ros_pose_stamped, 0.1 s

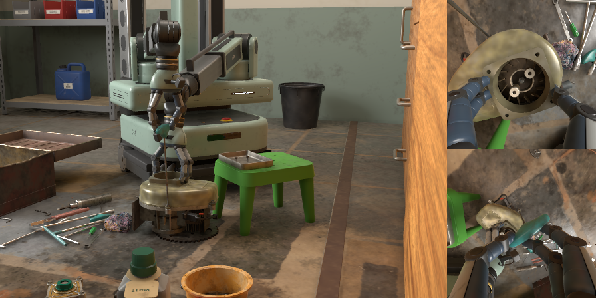R 625 -359 340, 3 -6 -100, 17 -98 6, 24, tips 0 -19 147, 12 37 150, -12 7 146. L 528 -313 166, 11 -15 -98, -89 -45 -3, 88, tips 0 53 145, 12 -54 146, -12 -51 145. Camera 1989 -900 585, -87 45 -21, 46 89 0
right_pose: {position: {x: 0.6246, y: -0.3593, z: 0.3398}, orientation: {x: 0.996, y: 0.087, z: 0.011, w: 0.029}}
right_gripper: {position: 0.0241}
right_thumb: {thumb_x: 0.0000, thumb_y: -0.0191, thumb_z: 0.1467}
right_index: {index_x: 0.0115, index_y: 0.0367, index_z: 0.1497}
right_middle: {middle_x: -0.0115, middle_y: 0.0073, middle_z: 0.1459}
left_pose: {position: {x: 0.5276, y: -0.3128, z: 0.1664}, orientation: {x: 0.848, y: -0.521, z: 0.086, w: 0.038}}
left_gripper: {position: 0.0880}
left_thumb: {thumb_x: 0.0000, thumb_y: 0.0528, thumb_z: 0.1449}
left_index: {index_x: 0.0115, index_y: -0.0537, index_z: 0.1464}
left_middle: {middle_x: -0.0115, middle_y: -0.0509, middle_z: 0.1450}

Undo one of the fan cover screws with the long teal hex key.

right_pose: {position: {x: 0.6233, y: -0.3593, z: 0.3383}, orientation: {x: 0.985, y: 0.170, z: 0.010, w: 0.030}}
right_gripper: {position: 0.0090}
right_thumb: {thumb_x: 0.0000, thumb_y: 0.0128, thumb_z: 0.1307}
right_index: {index_x: 0.0115, index_y: -0.0105, index_z: 0.1325}
right_middle: {middle_x: -0.0115, middle_y: 0.0022, middle_z: 0.1439}
left_pose: {position: {x: 0.5267, y: -0.3149, z: 0.1549}, orientation: {x: 0.814, y: -0.573, z: 0.086, w: 0.043}}
left_gripper: {position: 0.0726}
left_thumb: {thumb_x: 0.0000, thumb_y: 0.0172, thumb_z: 0.1401}
left_index: {index_x: 0.0115, index_y: -0.0256, index_z: 0.1449}
left_middle: {middle_x: -0.0115, middle_y: -0.0215, middle_z: 0.1435}
